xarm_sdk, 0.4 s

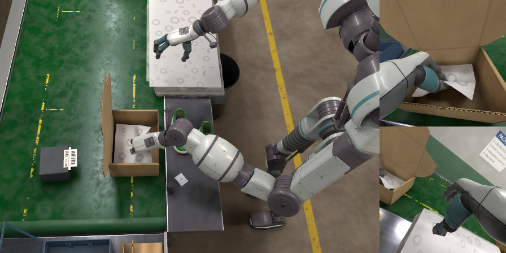R 605 -320 225, 22 0 -98, 98 0 22, 92, tips 22 2 153, 30 114 155, 6 114 154. L 737 14 55, 16 -35 -92, -93 -38 -2, 0, tips 22 -51 154, 31 -65 156, 6 -62 155. Base. Camera 692 777 1480, -10 -51 -85, -100 5 8
right.set_servo_cartesian([605.2, -319.7, 225.3, 167.4, 0.2, 89.9])
right.set_gripper_position(660)
right.move_thumb(21.7, 1.5, 153.3)
right.move_index(29.7, 114.3, 155.0)
right.move_middle(5.9, 114.5, 154.4)
left.set_servo_cartesian([736.5, 14.2, 54.9, -178.7, -22.7, -68.3])
left.set_gripper_position(0)
left.move_thumb(21.5, -50.8, 154.1)
left.move_index(30.6, -65.4, 155.8)
left.move_middle(6.2, -62.4, 155.2)
base.move(0.0, 0.0, 0.0)

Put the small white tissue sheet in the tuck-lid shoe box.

right.set_servo_cartesian([605.1, -319.7, 225.4, 167.4, 0.2, 89.9])
right.set_gripper_position(661)
right.move_thumb(21.8, 1.2, 153.3)
right.move_index(29.7, 114.8, 154.5)
right.move_middle(5.8, 115.1, 154.4)
left.set_servo_cartesian([736.5, 14.1, 55.0, -178.7, -22.7, -68.3])
left.set_gripper_position(294)
left.move_thumb(21.1, -25.8, 153.1)
left.move_index(29.9, -88.8, 154.4)
left.move_middle(5.6, -88.0, 154.3)
